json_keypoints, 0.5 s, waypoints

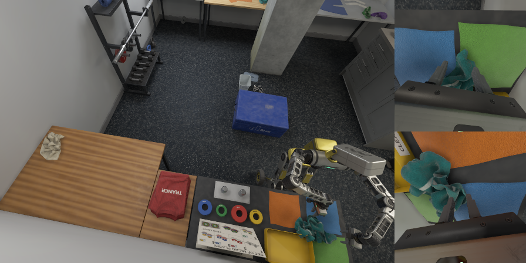R 431 -64 931, 35 8 -93, -94 4 -35, 28. L 562 112 938, 0 -8 -100, 97 -23 2, 58. Base. Camera 657 -971 2361, -48 -5 -87, -15 99 2
{"right": {"points": [389.5, -73.9, 1042.9, 453.9, -65.1, 939.2, 409.1, -63.0, 922.6]}, "left": {"points": [562.6, 121.5, 1057.6, 600.0, 103.0, 938.6, 524.7, 121.2, 937.3]}, "base": [0.0, 0.0, 0.000]}

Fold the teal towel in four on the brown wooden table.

{"right": {"points": [357.4, -62.6, 1001.5, 440.5, -57.6, 912.6, 405.5, -55.3, 889.8]}, "left": {"points": [569.3, 118.7, 1031.3, 607.9, 104.2, 912.1, 531.3, 116.3, 911.1]}, "base": [-0.1, 0.0, 0.000]}
